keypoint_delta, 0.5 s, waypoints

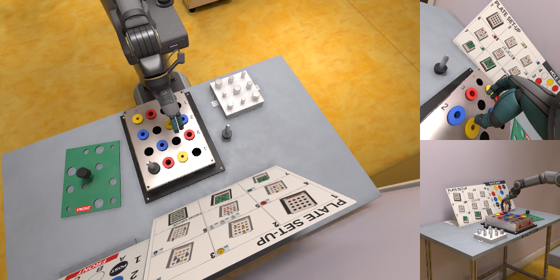R -107 538 283, 0 100 0, 34 0 -94, 46, tips 13 10 104, 18 69 105, 3 69 106. Base. Camera 660, -1 93 37, 100 1 0

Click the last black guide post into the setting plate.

R655527516483500496518500504t500500500i500500500m500500500 B500500500
